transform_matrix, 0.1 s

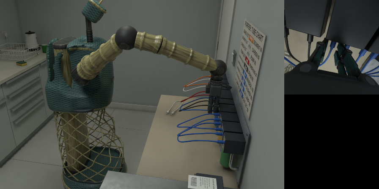R 868 -413 1046, 1 -1 -100, -4 -100 1, 29. Base. Camera 673 -1685 1688, -14 90 -41, 99 15 0
matrix: 0.999 -0.042 0.006 0.868 -0.042 -0.999 -0.008 -0.413 0.006 0.008 -1.000 1.046; gripper: 0.029
base: 0.000 0.000 0.000

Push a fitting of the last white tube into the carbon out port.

matrix: 0.999 -0.044 0.005 0.864 -0.044 -0.999 -0.009 -0.414 0.006 0.009 -1.000 1.055
base: 0.000 0.000 0.001
